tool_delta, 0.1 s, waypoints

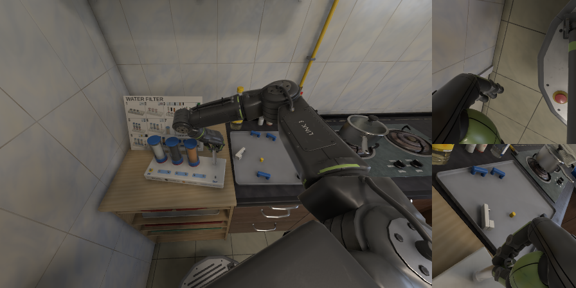R -11 479 442, 1 100 1, 94 -2 34, 4, tips 16 38 124, 23 51 124, 5 63 127, -10 43 56, -22 41 51. L -234 960 -187, 54 61 -59, 69 -71 -10, 96, tips 15 12 123, 21 -106 124, 4 -106 125, -13 -107 122, -28 -104 102. Base. Head -25 45. Camera 1447, 0 71 71, 100 0 0

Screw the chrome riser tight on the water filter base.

R498499500501499493496t499503499i501499500m500497498r500500500l501499501 L500500499500500500500 B500500500 E501500
